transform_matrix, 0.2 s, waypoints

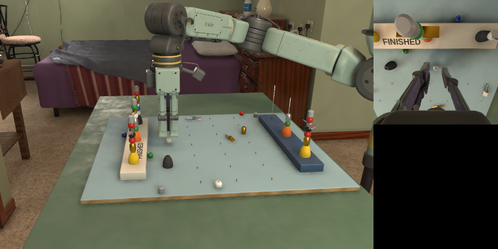R 758 31 53, 0 0 -100, 0 -100 0, 28. Base. Camera 774 783 355, -7 -93 -37, -100 8 0
matrix: 1.000 0.004 0.002 0.758 0.004 -1.000 0.003 0.031 0.002 -0.003 -1.000 0.053; gripper: 0.028
base: 0.000 0.000 0.000

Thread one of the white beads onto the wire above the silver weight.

matrix: 1.000 0.004 0.002 0.758 0.004 -1.000 0.003 0.031 0.002 -0.003 -1.000 0.038
